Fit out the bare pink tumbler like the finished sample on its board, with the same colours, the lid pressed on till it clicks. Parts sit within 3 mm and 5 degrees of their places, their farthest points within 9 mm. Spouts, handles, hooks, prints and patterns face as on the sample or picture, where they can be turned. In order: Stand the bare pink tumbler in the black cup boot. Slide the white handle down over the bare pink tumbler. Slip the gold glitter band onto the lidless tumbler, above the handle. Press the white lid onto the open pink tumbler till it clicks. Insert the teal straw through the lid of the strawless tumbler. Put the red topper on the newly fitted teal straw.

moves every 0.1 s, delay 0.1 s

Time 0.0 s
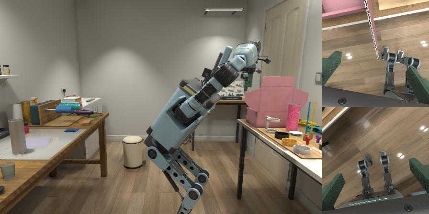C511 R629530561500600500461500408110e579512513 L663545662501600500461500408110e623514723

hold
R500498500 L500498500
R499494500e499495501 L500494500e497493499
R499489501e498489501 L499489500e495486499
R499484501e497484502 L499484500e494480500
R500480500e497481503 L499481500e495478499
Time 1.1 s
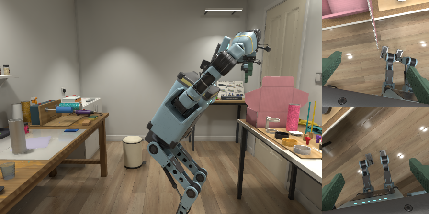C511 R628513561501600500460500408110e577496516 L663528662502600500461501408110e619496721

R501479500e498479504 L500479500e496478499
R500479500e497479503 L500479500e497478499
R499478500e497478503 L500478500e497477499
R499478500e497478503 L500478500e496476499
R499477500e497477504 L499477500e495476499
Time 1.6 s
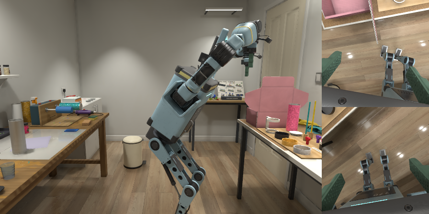C511 R628501561501600500460500408110e575484518 L663516662502600500461500408110e617483720

R500479500e497479503 L499479500e496477500
R500479500499500499500e497478503 L499479500e496476500
R500479500e497478503 L500479501499500500500e495476500
R499478501e497478504 L500478500e495475500
R499478501e497478504 L500478500500500499500e495474499
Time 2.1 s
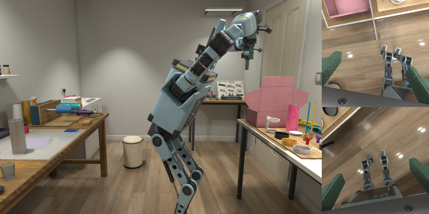C511 R628489561502600499460500408110e574472520 L662504662502600499461500408110e615470719

R499477500e496477504 L499478500e495473498
R500479499e496479504 L499479500e495474499
R500480500e496479505 L500479500e495474498
R501480500e495479506 L501480500e495474497
R501483499e495480507 L501483499500500501500e495474496
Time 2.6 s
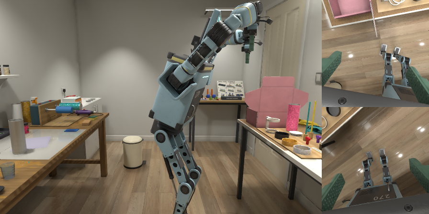C511 R628477561502600499460500408110e571460523 L662492662503600499461501408110e612456718

R502489499500500501500e495483506 L502489499e496477496
R503496499501500501500e497490505 L503495499500500501500e499485497
R504501498501500501500e500497502 L503501499500500501500
R503504498 L502504499
R501499500
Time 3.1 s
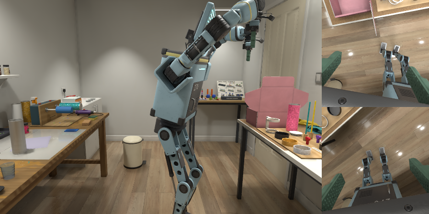C511 R629476560499600500460500408110e571457525 L664491662500600500461500408110e612450716

hold
L498497501
hold
B503502505
B508507513
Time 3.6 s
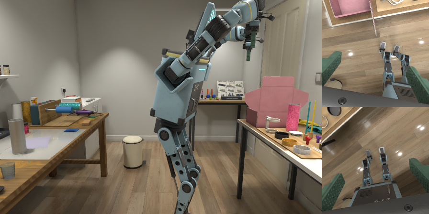C511 R629475561500600500461500408110e571456525 L663490662501600500461500408110e612450717

B515513524
B521519534
B527525544
B531529552
B535533559
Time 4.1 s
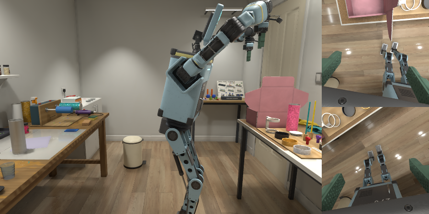C511 R652475579500600500474500403110e599456536 L672490684501600500474500403110e613449731

B537535563
B539537566
B540539568
B540539568
B540537567
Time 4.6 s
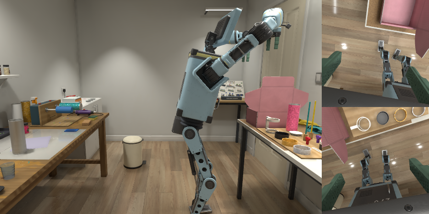C511 R687475620500600500499500400110e645456565 L680490727501600500499500400110e611450758

B538536565
B535533559
B531530552
B527525546
B522520537
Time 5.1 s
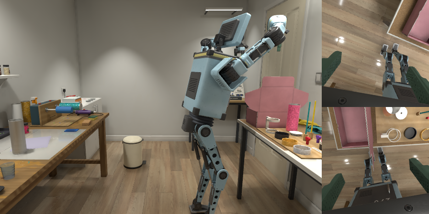C511 R707475662500600500520500402110e679456599 L678490764501600500520500402110e603450779

B517515528
B511509517
B504503507
hold
hold
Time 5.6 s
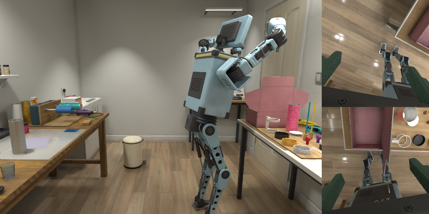C511 R711475673500600500526500403110e686456609 L675490774501600500526500403110e600450785

hold
hold
hold
hold
hold
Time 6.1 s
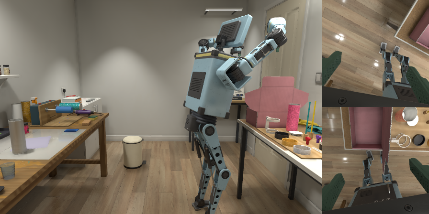C511 R710475673500600500526500403110e686456608 L675490774501600500526500403110e601449785

R507505489500499500496e499499490
R515513479500498501491e497497479
R521522471500497502500e498500472 L501501500
R525528466499496502495e502507470
R526533463499496502500
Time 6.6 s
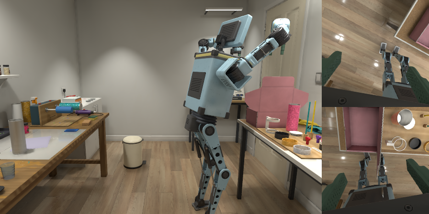C511 R719484661498600499530500405096e686457598 L675490773501600500526500403110e601450785

R525534464499497501500
R525537466499497501500
R523538468499496502500
R521541471500496502500e506520477
R519544475500496501500
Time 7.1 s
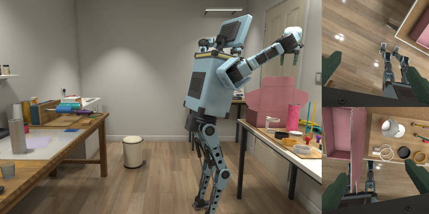C511 R732504644495600498536500407096e691469583 L675490774501600500526500403110e600449785

R516547478499496501500
R513549481499497502500
R511552484499497502500
R509552487499496501500e505522489
R507554490499496501500e505521492
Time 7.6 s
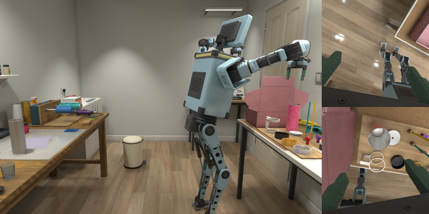C511 R739531634492600496543500410096e695482575 L675490773501600500526500403110e600450785

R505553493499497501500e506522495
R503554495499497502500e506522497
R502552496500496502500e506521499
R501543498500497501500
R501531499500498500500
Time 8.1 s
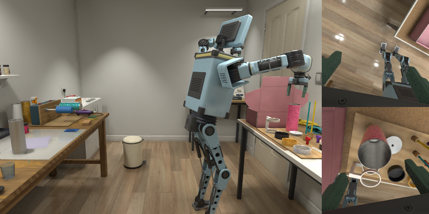C511 R740559631489599494549500413096e698493574 L675490773501600500526500403110e601450785

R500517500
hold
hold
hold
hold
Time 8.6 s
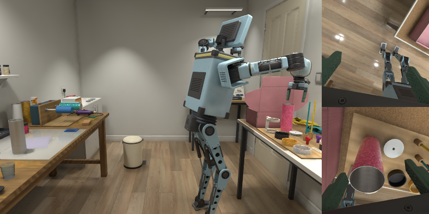C511 R740563631490599494549500413096e698495574 L675490774501600500526500403110e601450785

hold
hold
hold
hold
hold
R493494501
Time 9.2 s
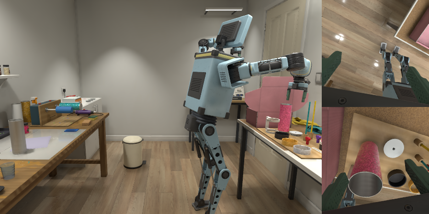C511 R740563631490599494549500413096e698495574 L675490773501600500526500403110e601450785

R484489501
R474490502
R467496502
R473503502
R484508501
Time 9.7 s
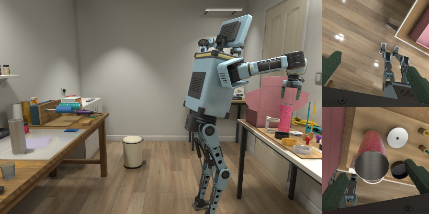C511 R728560632490599494549500413096e695493568 L675490773501600500526500403110e601450785

R493508501
hold
hold
hold
R500509500e501500502
R500520500
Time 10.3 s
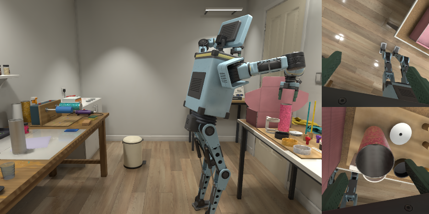C511 R726562632490599494549500413096e695494568 L675490773501600500526500403110e600450785

R500527499
R500529499499500501500
R500526500
R500520500500500500500
R500512500
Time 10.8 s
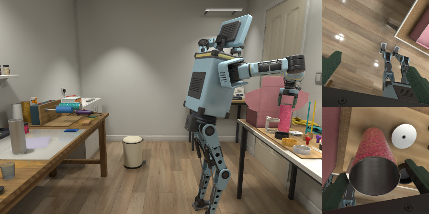C511 R726576632489599493550500413096e697500569 L675490773501600500526500403110e601450785

R500505499
hold
hold
R500500501500500500466 L500500500
hold
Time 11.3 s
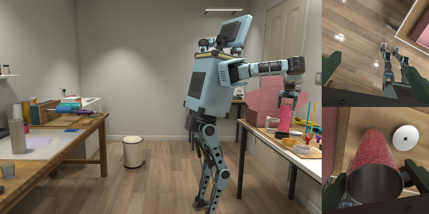C511 R726578632489599494549500413096e697500569 L675490773501600500526500403110e600450785

hold
hold
hold
hold
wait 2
R500486500
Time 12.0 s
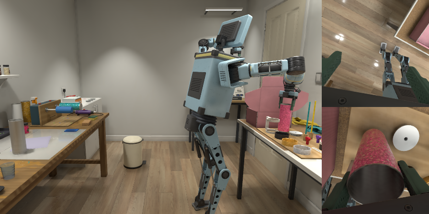C511 R726578632489599494549500413075e697500569 L675490773501600500526500403110e600449785

R500472500e496485497
R500457500e494479496
R499450498e492479494
R496448491e488481488
R493452481e483483481
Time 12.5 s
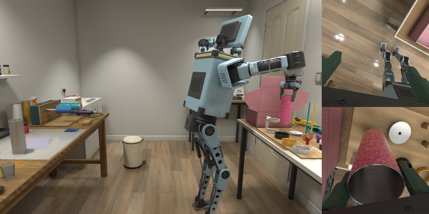C511 R725556630489599494549500413075e693491566 L675490774501600500526500403110e600450785

R488467467e478492471
R484479458e473500464
R481491451e470510461
R480497452e466515460
R474505455e464519462
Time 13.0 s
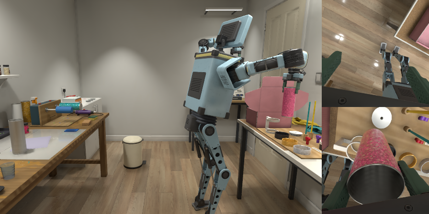C511 R717546608490599493549499413075e678493547 L675490773501600500526500403110e600450785

R469510462e464520467
R463517481
R461522500
R467524509
R479519509
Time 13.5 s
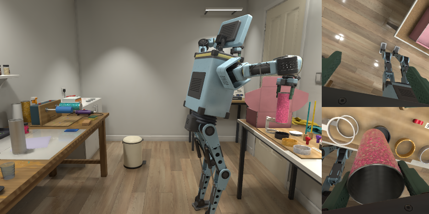C511 R699556599490599493549499413075e665502536 L675490773501600500526500403110e601449785

R490510506
hold
hold
R500499500
R500500499
R503505494
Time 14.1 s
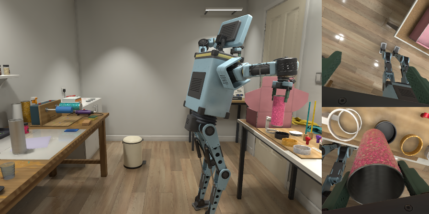C511 R696559601489599493549499413075e665503535 L675490773501600500526500403110e600449785

R506510489
R509514484
R510516481
R509515483
R506512488
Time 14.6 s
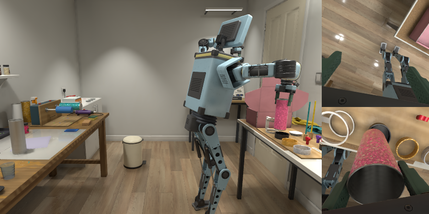C511 R700566593489599493549500413075e661507533 L675490773501600500526500403110e600449785

R503512494
R501514498
R500517500
R500520500
R500523499
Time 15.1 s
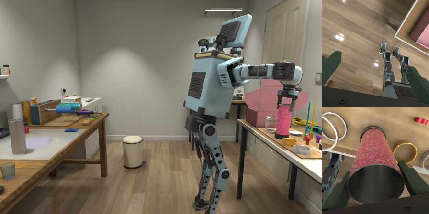C511 R701573591489599494549500413075e661508533 L675490774501600500526500403110e600449785

R500522498
R500515498
hold
hold
hold
